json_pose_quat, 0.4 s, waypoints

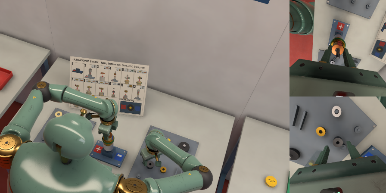R 416 -228 61, 0 0 -100, -73 69 0, 56. L 405 -4 196, 0 0 -100, 100 2 0, 36. Base. Camera -391 -360 1641, 59 15 -79, 33 -94 7
{"right": {"position": [0.416, -0.228, 0.061], "rotation": [0.001, 0.397, -0.918, 0.000], "gripper": 0.056}, "left": {"position": [0.405, -0.004, 0.196], "rotation": [0.000, 0.699, 0.716, 0.000], "gripper": 0.036}, "base": [0.000, 0.000, 0.000]}

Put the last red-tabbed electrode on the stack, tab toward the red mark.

{"right": {"position": [0.415, -0.228, 0.061], "rotation": [0.002, 0.391, -0.920, 0.000]}, "left": {"position": [0.405, -0.004, 0.197], "rotation": [0.001, 0.695, 0.719, 0.000], "gripper": 0.050}, "base": [0.000, 0.000, -0.001]}
